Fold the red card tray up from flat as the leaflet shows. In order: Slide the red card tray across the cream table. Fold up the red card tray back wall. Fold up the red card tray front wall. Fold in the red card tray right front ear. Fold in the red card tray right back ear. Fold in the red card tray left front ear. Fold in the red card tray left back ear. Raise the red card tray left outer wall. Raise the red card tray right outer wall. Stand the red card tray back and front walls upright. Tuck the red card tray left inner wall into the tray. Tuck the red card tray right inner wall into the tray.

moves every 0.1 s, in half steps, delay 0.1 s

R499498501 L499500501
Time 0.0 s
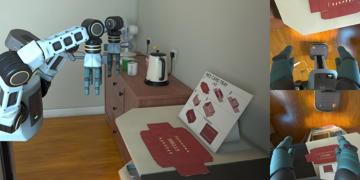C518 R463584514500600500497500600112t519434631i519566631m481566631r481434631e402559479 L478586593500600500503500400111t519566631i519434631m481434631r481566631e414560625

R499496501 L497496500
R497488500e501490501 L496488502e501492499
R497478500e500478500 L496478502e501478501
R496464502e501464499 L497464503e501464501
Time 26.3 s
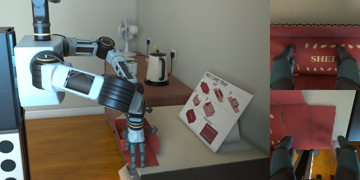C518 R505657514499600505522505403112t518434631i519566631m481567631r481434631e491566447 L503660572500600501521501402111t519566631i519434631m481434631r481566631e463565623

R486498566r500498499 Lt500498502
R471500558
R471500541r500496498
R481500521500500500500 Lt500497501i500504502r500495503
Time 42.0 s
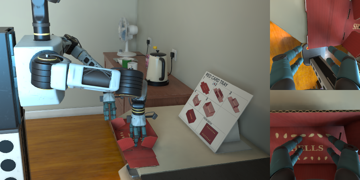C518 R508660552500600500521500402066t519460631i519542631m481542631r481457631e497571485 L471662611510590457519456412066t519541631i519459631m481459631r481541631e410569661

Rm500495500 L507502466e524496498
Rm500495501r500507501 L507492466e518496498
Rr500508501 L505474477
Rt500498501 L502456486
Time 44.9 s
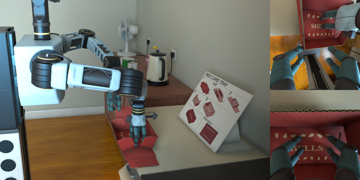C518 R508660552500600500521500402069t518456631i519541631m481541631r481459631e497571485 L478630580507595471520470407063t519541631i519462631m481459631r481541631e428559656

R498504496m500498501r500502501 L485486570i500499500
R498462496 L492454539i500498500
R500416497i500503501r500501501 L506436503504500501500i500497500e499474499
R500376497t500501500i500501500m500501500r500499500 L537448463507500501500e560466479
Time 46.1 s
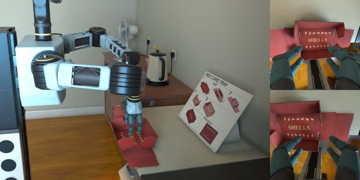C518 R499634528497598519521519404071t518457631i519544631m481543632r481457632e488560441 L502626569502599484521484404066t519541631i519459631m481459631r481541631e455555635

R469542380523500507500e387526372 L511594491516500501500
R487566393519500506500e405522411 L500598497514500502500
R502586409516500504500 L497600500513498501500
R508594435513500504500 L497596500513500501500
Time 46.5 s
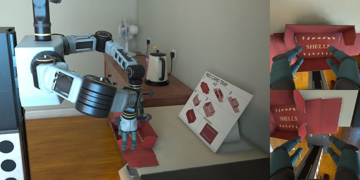C518 R495643508493594534520534408071t518457631i519544631m481543632r481457632e470564423 L504642567501600493521493403066t519541631i519459631m481459631r481541631e461561627

R507594457513500504500 L500588500513500501500
R502590480514500502500 L499570501
R497578497513500501500 L499552501
R494548516508500500500 L496538502
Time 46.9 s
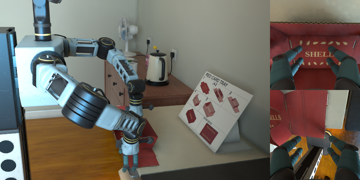C518 R496659501490590542519543412071t518457631i519544631m481543632r481457632e469569422 L504657567499600500521500402066t519541631i519459631m481459631r481541631e464568622

R493518529 L496528502
R492500536 L497518500
R492490533
R495474523 Lr500501500
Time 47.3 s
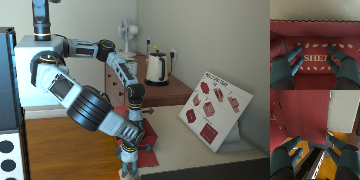C518 R495663505490589544520545413071t518457631i519544631m481543632r481457632e473570425 L504660567500600500521500402066t519541631i519459631m481458631r481540631e464569621

R498454514 Lm500501500
R499438513
R497428519i500499500 Lr500502500
R494422530499500501500 Lt500501500
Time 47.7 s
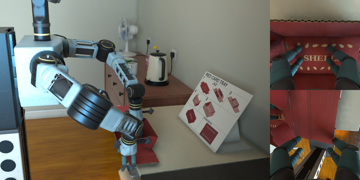C518 R494655508491589544519545413072t518457631i519545631m481543632r481457632e471568423 L504660567500600500521500402066t519541631i519458631m481458631r481540631e464569621

R490420540496500502500i500498500m500501499e512474505 Li500501501
R490422553493500499500 Lm500502501
R487428561490500499500 Li500502501r500503501
R485436573489500498500i500497500
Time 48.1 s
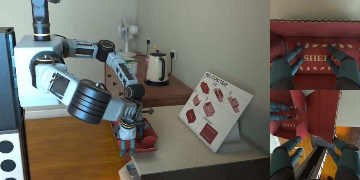C518 R493641515491591542519542412072t518457631i519545631m481543631r481457632e475564426 L504660567500600500521500402066t519541631i519458631m481458631r481540631e464569621

R482444579489498498500
R482456584489498498500 Lm500502501
R481468586490500499500i500496500 Lt500501500r500504500
R481482586491500498500e561478591
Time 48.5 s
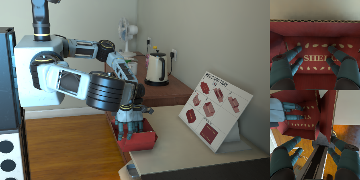C518 R490632528492594534520535409072t518457631i519544631m481543631r481457632e486560438 L504660567500600500521500402066t519541631i519459631m481458631r481540631e464569621

R482492581491500498500e552486591
R485500570491500498500e542488582 Lm500502501r500504501
R488504554
R492502533
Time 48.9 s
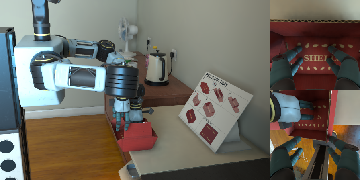C518 R487631541493596529520529407071t518457631i519544631m481543631r481457632e494558453 L504660567500600501521501402066t519541631i519459631m481459631r481541631e464569621

R496502516
hold
Ri500496501 Lm500502500
R500500500
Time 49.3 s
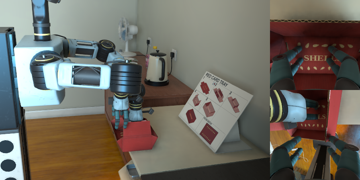C518 R486631544494596529520529407071t518457631i519544631m481543631r481457632e495558455 L504660567500600500521500402066t519542631i519459631m481459631r481541631e464569621

R501498490
R510494460 L497516503496500499500
R517492428 L497514503493500499500
R521496406i500498500 L497514503491500498500t500499500
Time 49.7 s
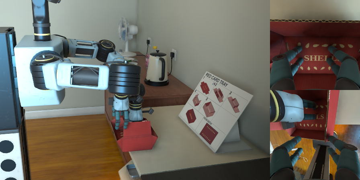C518 R488630538494596529520530407068t518457631i519541632m481543631r481457632e492558449 L504660567500600500521499402065t519542631i519460631m481460631r481542632e464569621

R521502400 L497512500489500498500
R519500411i500500499 L497512503486500498500r500499500
R515486430i500501500 L497510503486500498500r500498499
R507454463i500502500 L497510503486500498500m500502501r500497499
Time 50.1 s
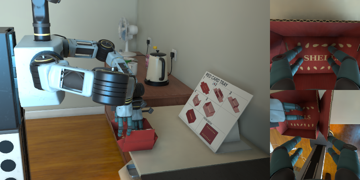C518 R491630522494595530520530407068t518457631i519541631m481544631r481457632e482559434 L504659567501600496521496402065t519541631i519459631m481459631r481543632e463569624

R504436493496508502500i500502500e490470491 L497510503484500496500
R508454518493530505500 L497510503484500496500
R517486532489554509500 L497510503484500496500
R522510539489570512500 L497510503486500498500
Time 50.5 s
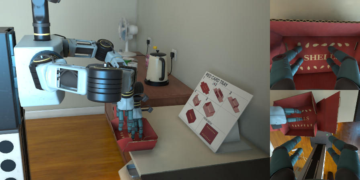C518 R493622523496596527505527404070t518457631i519543631m481544631r481457632e483555434 L504659567503599490521490403065t519541631i519459631m481459631r481541631e461569626

R523516540489576512500 L497510503486500498500
R523516540489578512500
R524516539488578510500e535488559
R523516537488578510500 Li500500501m500501502
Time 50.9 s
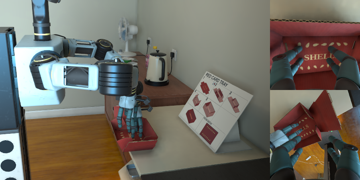C518 R497625530500598521459519411070t518457631i519543631m481544631r481457632e489554444 L504658567503599487521486403065t519541631i519460631m481459631r481541631e460569628

R523516537489578512500
R523516537489578512500
R524518539489576512500
R524522539488576510500 Lm500501501
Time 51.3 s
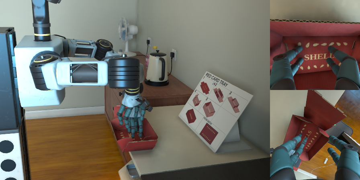C518 R501628536501599513422509439070t518457631i519543631m481544631r481457632e494553455 L504658567503599487521486403065t519541631i519460631m481459631r481541631e460569628

R523530537489572512500 Li500499500
R518552530492564509500
R514564523493548507500
R508550512496528502500 Lm500500501
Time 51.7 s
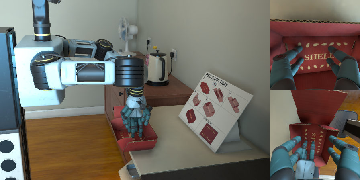C518 R505636542498600507404500474070t518457631i519543631m481544631r481457632e497557466 L504658568503599487521486403065t519541631i519460631m481460631r481541631e460569628

hold
R499506501 Li500498500
hold
hold
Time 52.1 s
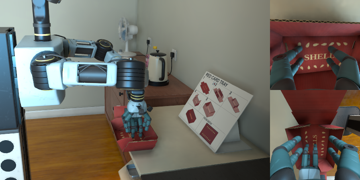C518 R505639542499600506402500479070t518457631i519543631m481544631r481457632e498559467 L504658567503599487521486403065t519541631i519459631m481459631r481541631e460569628

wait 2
R500500500t500495500i500505500m500505501r500495500 Li500498500
Rt500480498i500520498m500520499r500480498 Lm500499500
Rt500462491i500538491m500537492r500462491
Rt500457483i500544483m500540485r500457483
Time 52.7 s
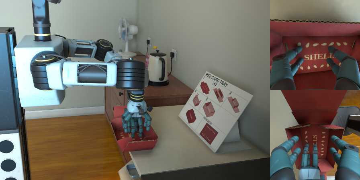C518 R505639542499600507402500478107t518437630i519560630m481560631r481440631e498559467 L504658567503599487521486403065t519541631i519459631m481459631r481541631e460569628

Ri500534482m500534482r500466482 Li500498500
Rt500484489 Lm500500501
hold
Ri500505496
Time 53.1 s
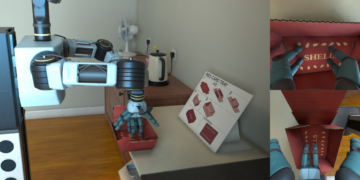C518 R505639542499600507402500478112t518406613i519590617m481593614r481408615e498559467 L504658567503599486521486403065t519541631i519459631m481459631r481541631e460569628

Li500498501
R509516502500500503500
R517540505 Lm500500502
R523552505499500504500
